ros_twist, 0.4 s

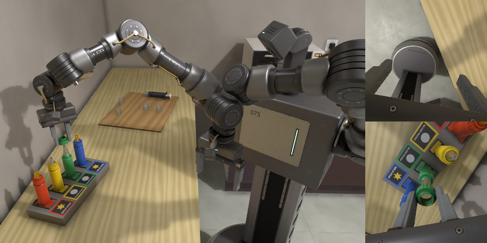R 536 -576 197, 0 0 -100, 96 -27 0, 32. L 384 -45 213, 0 0 -100, 0 -100 0, 110. Base. Camera 938 256 742, -69 -53 -49, -62 79 1

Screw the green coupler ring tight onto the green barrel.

right_twist: {linear: {x: 0.001, y: 0.000, z: -0.071}, angular: {x: 0.00, y: 0.00, z: 0.00}}
right_gripper: {position: 0.022}
left_twist: {linear: {x: 0.000, y: 0.000, z: 0.000}, angular: {x: 0.00, y: 0.00, z: 0.00}}
left_gripper: {position: 0.110}
cmd_vel: {linear: {x: 0.000, y: 0.000}, angular: {z: 0.000}}
